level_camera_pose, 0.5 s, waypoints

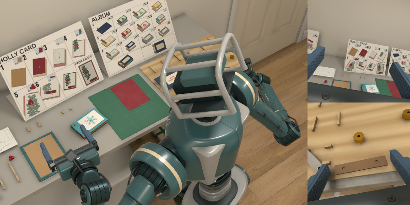R 379 1437 1424, -50 55 67, 80 -1 60, 101. L -244 961 706, -51 7 85, 86 -1 52, 110. Base. Camera 2287, 1 75 66, 100 -1 0
R595859606450555567580499560101 L439740426449507585586499552110 B500500500

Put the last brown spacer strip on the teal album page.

R595862606
